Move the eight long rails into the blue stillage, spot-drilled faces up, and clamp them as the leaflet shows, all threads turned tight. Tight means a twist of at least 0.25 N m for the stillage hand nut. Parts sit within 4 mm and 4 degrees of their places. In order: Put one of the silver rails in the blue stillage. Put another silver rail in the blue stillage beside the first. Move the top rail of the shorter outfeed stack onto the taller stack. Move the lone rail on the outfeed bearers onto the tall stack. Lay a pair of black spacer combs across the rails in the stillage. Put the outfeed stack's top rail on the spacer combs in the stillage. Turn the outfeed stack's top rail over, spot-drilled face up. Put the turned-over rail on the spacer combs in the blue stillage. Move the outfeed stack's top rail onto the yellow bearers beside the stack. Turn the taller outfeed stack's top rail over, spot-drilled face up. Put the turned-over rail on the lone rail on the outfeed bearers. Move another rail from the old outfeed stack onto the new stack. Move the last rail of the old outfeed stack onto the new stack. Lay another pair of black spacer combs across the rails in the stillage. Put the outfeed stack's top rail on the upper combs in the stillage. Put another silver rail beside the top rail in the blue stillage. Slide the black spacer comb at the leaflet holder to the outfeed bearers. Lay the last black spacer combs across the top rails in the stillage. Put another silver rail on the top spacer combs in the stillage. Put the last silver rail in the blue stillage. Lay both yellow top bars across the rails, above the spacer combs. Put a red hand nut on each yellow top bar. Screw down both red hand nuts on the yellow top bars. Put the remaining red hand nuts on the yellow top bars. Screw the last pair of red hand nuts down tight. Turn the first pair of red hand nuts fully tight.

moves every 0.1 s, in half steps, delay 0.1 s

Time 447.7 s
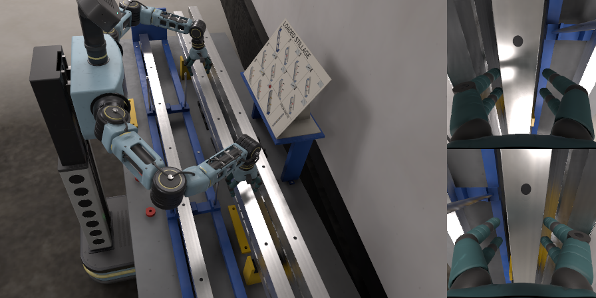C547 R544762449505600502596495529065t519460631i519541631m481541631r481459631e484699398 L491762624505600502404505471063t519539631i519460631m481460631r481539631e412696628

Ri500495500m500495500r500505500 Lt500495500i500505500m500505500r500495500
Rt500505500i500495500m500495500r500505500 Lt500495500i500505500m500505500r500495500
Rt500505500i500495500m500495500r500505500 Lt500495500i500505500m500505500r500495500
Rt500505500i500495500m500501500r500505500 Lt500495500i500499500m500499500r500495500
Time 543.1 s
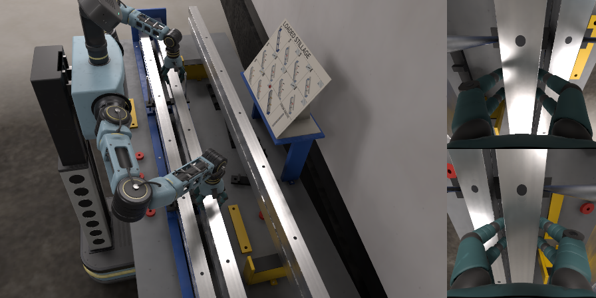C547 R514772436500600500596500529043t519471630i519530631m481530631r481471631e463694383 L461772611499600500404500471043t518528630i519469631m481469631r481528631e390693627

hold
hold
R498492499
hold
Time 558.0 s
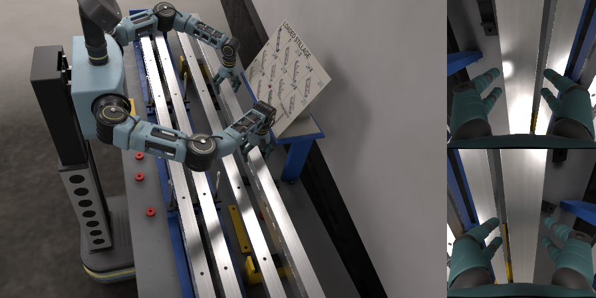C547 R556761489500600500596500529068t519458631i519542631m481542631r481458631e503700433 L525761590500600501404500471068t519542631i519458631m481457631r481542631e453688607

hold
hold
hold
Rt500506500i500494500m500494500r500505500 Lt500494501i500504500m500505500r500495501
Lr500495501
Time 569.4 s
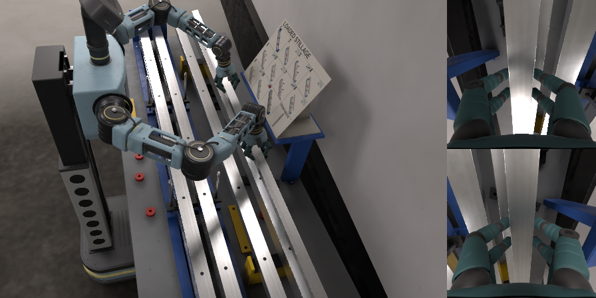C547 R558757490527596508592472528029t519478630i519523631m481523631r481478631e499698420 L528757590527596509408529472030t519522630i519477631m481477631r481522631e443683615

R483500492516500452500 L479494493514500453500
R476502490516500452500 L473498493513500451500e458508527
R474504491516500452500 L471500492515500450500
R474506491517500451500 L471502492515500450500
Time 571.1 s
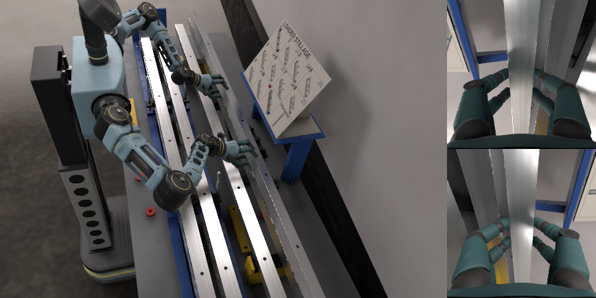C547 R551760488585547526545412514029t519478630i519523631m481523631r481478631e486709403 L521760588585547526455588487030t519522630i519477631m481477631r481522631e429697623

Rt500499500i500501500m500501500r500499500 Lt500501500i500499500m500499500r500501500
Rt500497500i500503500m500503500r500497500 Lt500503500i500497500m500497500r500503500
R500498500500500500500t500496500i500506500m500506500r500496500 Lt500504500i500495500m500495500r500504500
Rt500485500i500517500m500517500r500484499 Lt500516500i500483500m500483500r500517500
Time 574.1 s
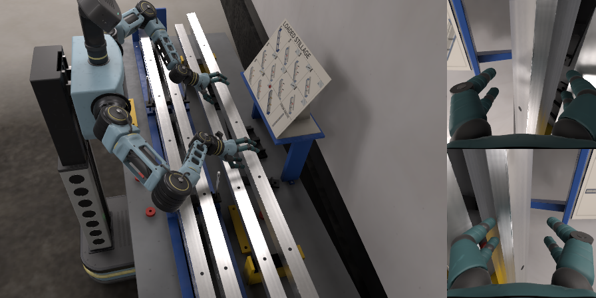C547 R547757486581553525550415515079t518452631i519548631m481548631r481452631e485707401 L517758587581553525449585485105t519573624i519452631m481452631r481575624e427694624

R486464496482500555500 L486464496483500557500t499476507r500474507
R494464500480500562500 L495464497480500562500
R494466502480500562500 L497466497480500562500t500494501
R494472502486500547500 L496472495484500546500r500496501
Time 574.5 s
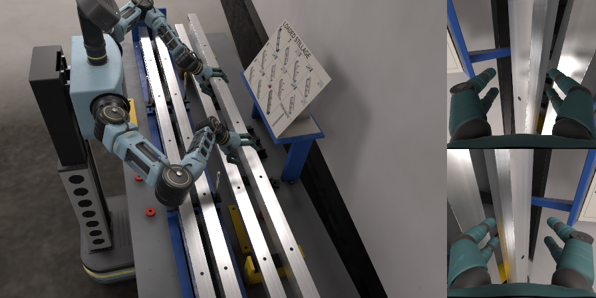C547 R546752485560578517574437523080t518452631i519548631m481548631r481452631e489700404 L515753587560578519425563478081t518549631i519452631m481452631r481550631e427685624

hold
hold
hold
hold
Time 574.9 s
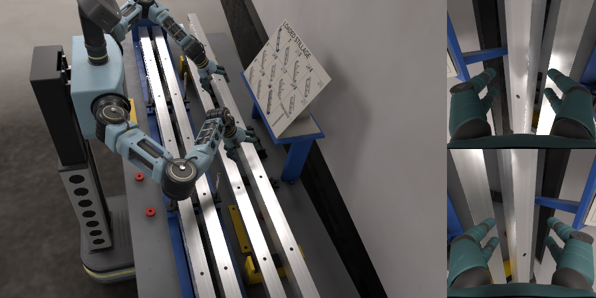C547 R545750486551585515581447524080t518452631i519548631m481548631r481452631e491698405 L514751586551585516419553475081t519549631i519452631m481452631r481548631e429682623

hold
hold
hold
R500502500 L500500500
hold
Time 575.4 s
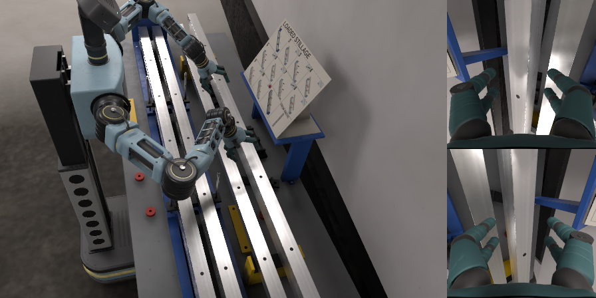C547 R545750486551585515581447524080t518452631i519548631m481548631r481452631e491698406 L514751586550585516419553475081t519549631i519452631m481452631r481548631e429682623

hold
hold
L498500499
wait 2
R519496465496500514500t500505500i500495500m500495500r500505500 L496498538496500514500t500495500i500505500m500505500r500496500e490492503
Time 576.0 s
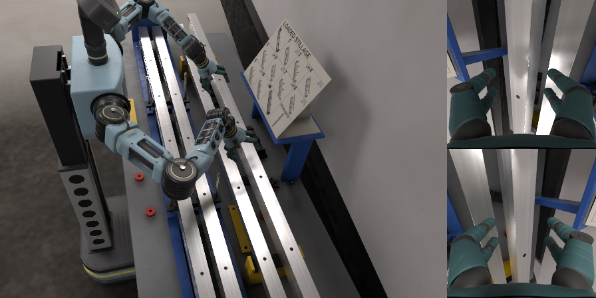C547 R545751486551585515581447524080t518452631i519548631m481548631r481452631e491698406 L515751586550585516419553475081t519549631i519452631m481452631r481548631e429683623

R539496433492500529500 L495496578492500529500e485488504
R555494408489500541500t500503500m500496500r500505500 L494494610487500541500t500496500r500496500e485490504
R559494400488500545500t500511500i500483500m500484500r500517500 L494492618486500546500t500494500i500509500m500510500r500490500e501492498
R563492399486500546500t500501500i500499500m500499500r500501500 L494492618484500546500t500499500i500501500m500501500r500499500
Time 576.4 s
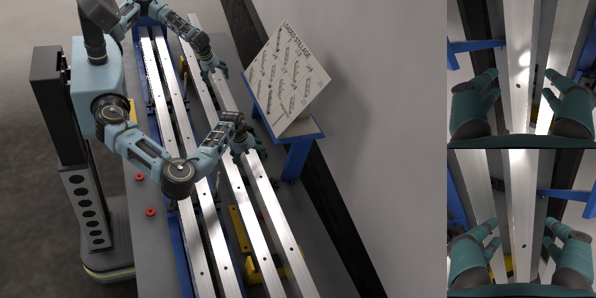C547 R552751473534594510590465527065t518459631i519541631m481541631r481460631e490696405 L514751601533594511410535473069t519543631i519458631m481458631r481543631e426681624

R562492397486500546500r500497500e529486537 L492492619486500546500
R561492400486500546500 L491492615486500546500r500503500
R555494408487500541500 L493494608487500541500
R537494433490500530500 L495494576490500530500
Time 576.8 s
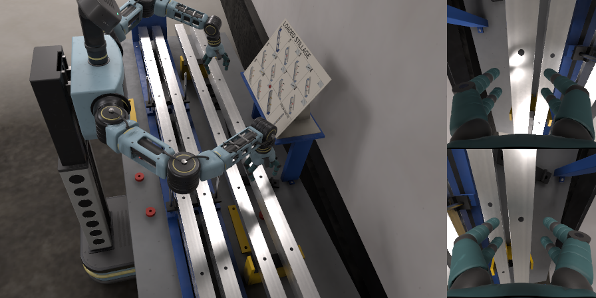C547 R562750456508600503595492529068t518457631i519542631m481542631r481458631e495694411 L512750620508600502405508471069t519543631i519458631m481457631r481543631e432681621

R520496461492500517500 L495496543495500518500
L494498516
hold
hold
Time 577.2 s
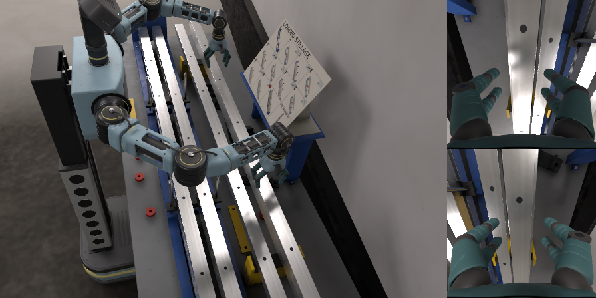C547 R565749451500600500596500529069t518457631i519543631m481543631r481457631e497694415 L512749626500600499404500471069t519543631i519457631m481457631r481543631e436682620

hold
R500500500500500500500
L498500501
R498500499
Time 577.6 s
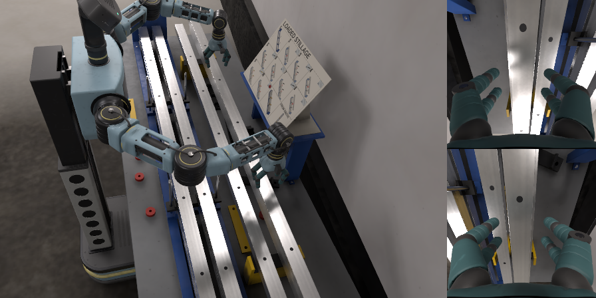C547 R565749451500600500596500529069t518457631i519543631m481543631r481457631e497694415 L512750626500600500404500471069t519543631i519457631m481457631r481543631e436682619

hold
hold
hold
R496498499 L498498499
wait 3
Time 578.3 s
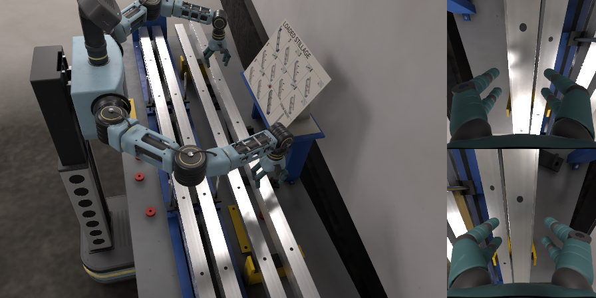C547 R565749451500600500596500529069t518457631i519543631m481543631r481457631e497694415 L512750626500600500404500471069t519543631i519457631m481457631r481543631e436682620

R499528482 L499528484
R501556466 L503556468
R501570466 L503570468
R500562479 L502562479
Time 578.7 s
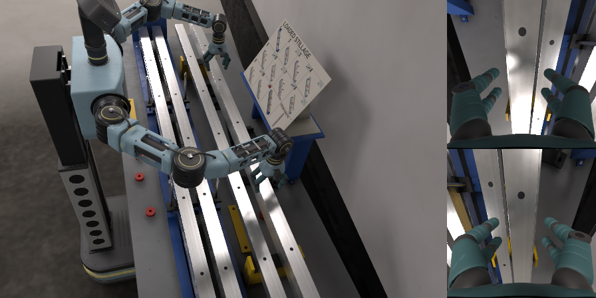C547 R565756448500600500596500529069t518457631i519543631m481543631r481457631e496696414 L512756623500600500404500471070t519543631i519457631m481457631r481543631e437685619

R498542492 L499542490
Le511504495
R496508501 L496508499
L496500501
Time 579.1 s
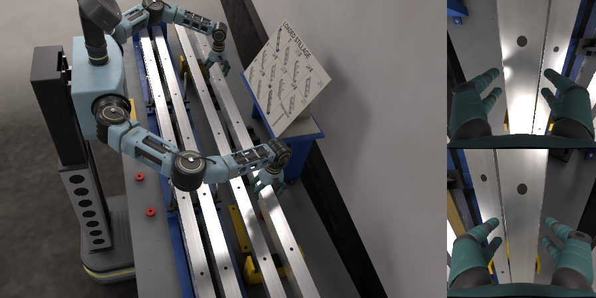C547 R565762447500600500596500529069t518457631i519543631m481543631r481457631e496698414 L513762621500600500404500471070t519543631i519457631m481457631r481543631e438686619

hold
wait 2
Rt500506500i500495500m500495500r500505500 Lt500495500i500505500m500505500r500496500
hold
Rt500505500i500495500m500495500r500505500 Lt500495500m500505500r500496500
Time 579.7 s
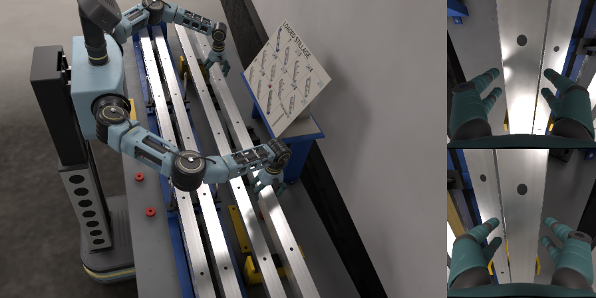C547 R565762447500600500596500529064t518460631i519541631m481541631r481459631e496698414 L513762622500600500404500471065t519540631i519459631m481459631r481542631e438686619

Rt500505500i500495500m500495500r500505500 Lt500495500i500505500m500505500r500496500
Rt500505500i500495500m500495500r500505500 Lt500495500i500505500m500505500r500496500
Rt500505500i500495500m500495500r500505500 Lt500495500i500505500m500505500r500495500
Rt500505500i500495500m500495500r500505500 Lt500495500i500505500m500505500r500495500
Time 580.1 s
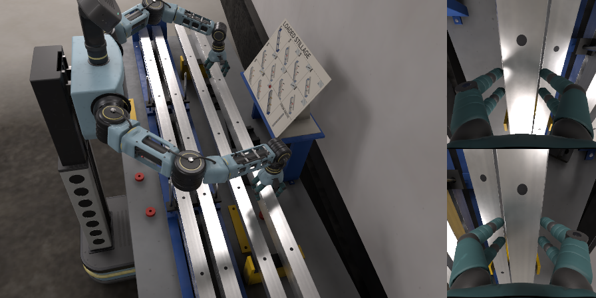C547 R565762447500600500596500529052t518467631i519535631m481535631r481465631e496698414 L513762622500600500404500471053t519534631i519465631m481465631r481537631e438686619

Rt500505500i500495500m500495500r500505500 Lt500495500i500505500m500505500r500495500
Rt500505500i500500501m500499500r500505500 Lt500495500i500505500m500505500r500495500
Rt500499500i500501500r500505500 Lt500501500i500500499m500499500r500495500
Rt500504499i500492499m500492499r500506499 Lt500501500m500499500r500494500
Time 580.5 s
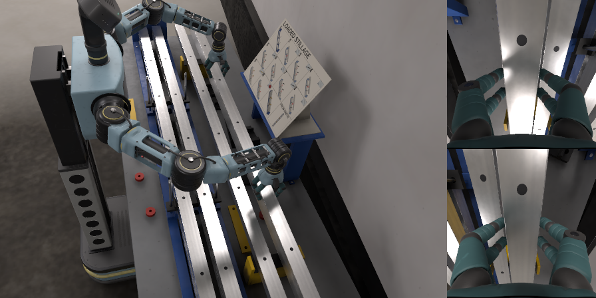C547 R565762447500600500596500529048t518469631i519534631m481534631r481470631e496698414 L512762622500600500404500471049t519532631i519467631m481467631r481531632e438686619

Rt500514497i500475494m500476494r500520495 Lt500494499i500509499m500509499r500492499
Rt500524492i500463486m500463486r500534487 Lt500483496i500525494m500525494r500477493
Rt500526490i500460483m500460483r500538483 Lt500475492i500537486m500537486r500464485
Rt500526491i500461484m500461484r500537484 Lt500473490i500539483m500539483r500461482
hold
R490486503 L490486501t500474491r500462483
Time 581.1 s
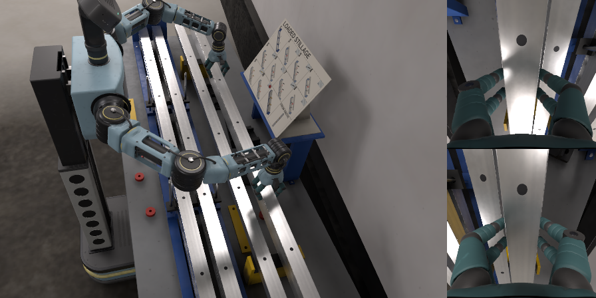C547 R565762447500600500596500529043t518472630i519531631m481531631r481471631e496698414 L512762622500600500404500471043t519529630i519470631m481470631r481529631e438686619

R477466508 L475466507
R448456506 L445456505
R412456498e462480438 L410458496
R393478489e451488431 L392488487
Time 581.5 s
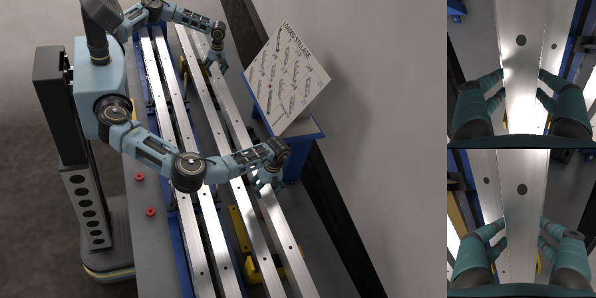C547 R562759448500600500596500529043t518472630i519531631m481531631r481471631e492697408 L509759623500600500404500471043t519529630i519469631m481469631r481529631e430684623

R404518485e461500449 L404520485
R437542489e475508472 L438540488
R469540494 L471534494
R489520497 L491518496
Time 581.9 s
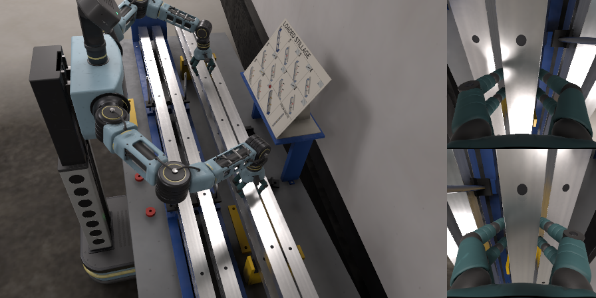C547 R547762446500600500596500529043t518472630i519531631m481531631r481471631e486697400 L494763621500600500404501471043t519529630i519470631m481469631r481529631e420686626

hold
L491492496
hold
hold
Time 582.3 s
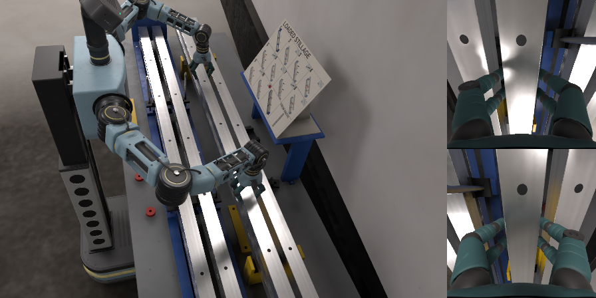C547 R547765446500600500596500529043t518472630i519531631m481531631r481471631e486697399 L494765621500600500404500471043t519529630i519470631m481469631r481529631e420686626

hold
R498510501 L499508498
R496526499 L498522499
R494532500 L496528499
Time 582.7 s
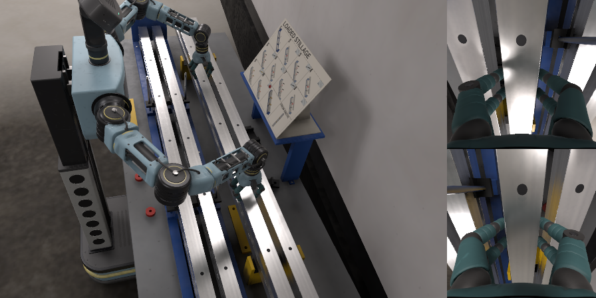C547 R547766446500600500596500529043t518472630i519531631m481531631r481471631e486698400 L494766621500600500404500471043t519529630i519470631m481469631r481529631e421687626

R494524500 L495522497
R496510499 L495510497
L495500497
hold
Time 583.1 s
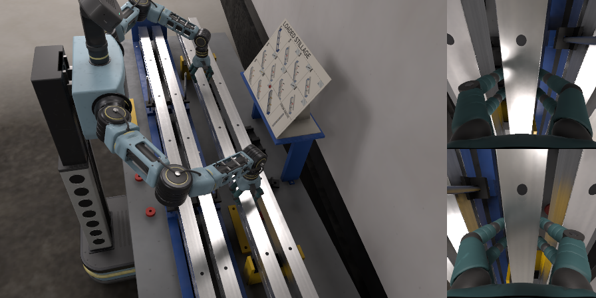C547 R547771446500600500596500529043t518472630i519531631m481531631r481471631e486699400 L494771621500600500404500471043t519529630i519469631m481469631r481529631e421688626

hold
R496504499t500519495i500469490m500469490r500529490 L497502497t500481494i500531489m500531489r500470489
Rt500507499i500489498m500489498r500510498 Lt500493499i500511498m500511498r500489498
Rt500499500i500501500m500501500r500499500 Lt500501500i500499500m500499500r500501500
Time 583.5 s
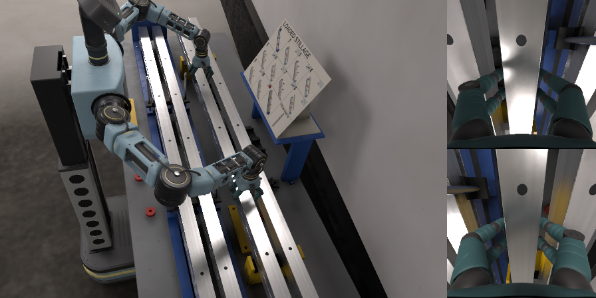C547 R547771446500600500596500529044t518471630i519532631m481532631r481471631e486699401 L494771621500600500404500471044t519529631i519469631m481469631r481529631e422688626

Rt500497500i500503500m500503500r500497500 Lt500503500i500497500m500497500r500503500
Rt500495500i500504500m500504500r500495500 Lt500505500i500496500m500496500r500505500
R498502499t500487500i500511500m500511500r500487500 Lt500512500i500489500m500489500r500513500
Rt500489500r500489500 Li500490500m500491500r500511500
